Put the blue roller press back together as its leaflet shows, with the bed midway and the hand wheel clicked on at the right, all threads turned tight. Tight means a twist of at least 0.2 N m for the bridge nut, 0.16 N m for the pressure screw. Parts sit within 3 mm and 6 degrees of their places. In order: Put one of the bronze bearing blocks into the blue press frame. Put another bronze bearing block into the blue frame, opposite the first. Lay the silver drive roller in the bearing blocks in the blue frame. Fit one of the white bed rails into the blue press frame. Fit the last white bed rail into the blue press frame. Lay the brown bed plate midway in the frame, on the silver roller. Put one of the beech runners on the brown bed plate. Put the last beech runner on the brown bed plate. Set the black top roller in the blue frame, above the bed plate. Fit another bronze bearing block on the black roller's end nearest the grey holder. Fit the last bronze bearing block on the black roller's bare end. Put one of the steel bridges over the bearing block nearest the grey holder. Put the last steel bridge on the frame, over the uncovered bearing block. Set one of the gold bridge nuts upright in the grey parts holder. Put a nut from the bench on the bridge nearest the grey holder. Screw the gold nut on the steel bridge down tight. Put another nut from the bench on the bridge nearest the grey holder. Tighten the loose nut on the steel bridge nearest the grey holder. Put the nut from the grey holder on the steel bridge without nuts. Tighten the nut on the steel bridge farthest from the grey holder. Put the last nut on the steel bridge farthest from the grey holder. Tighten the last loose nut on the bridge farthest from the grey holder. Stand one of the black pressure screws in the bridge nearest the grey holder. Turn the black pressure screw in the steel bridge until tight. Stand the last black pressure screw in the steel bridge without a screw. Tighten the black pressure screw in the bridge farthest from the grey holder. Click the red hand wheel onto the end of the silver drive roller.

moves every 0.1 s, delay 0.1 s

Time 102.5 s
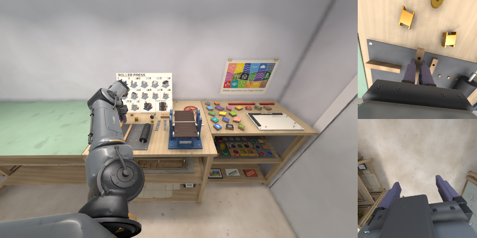C536 R574589152500600500512500401094e509515109 L397641431500600500600500504015e424561355 E583536

B477444500
B478446500
B480451500
B482458500
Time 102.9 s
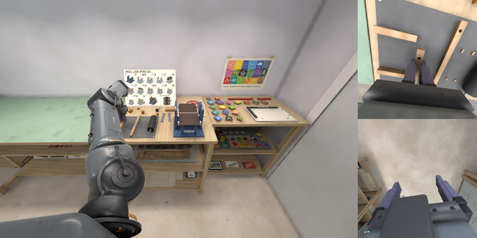C536 R574589152500600500512500401094e510515113 L397641430500600500600500504015e425561359 E583536

B486468500
L500499501 B492479500
B497491500
hold
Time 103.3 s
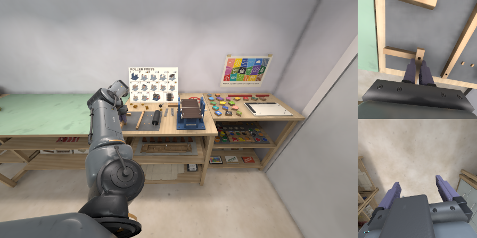C537 R574589152500600500512500401094e510515113 L397641430500600500600500504015e425561359 E583536

hold
hold
hold
hold
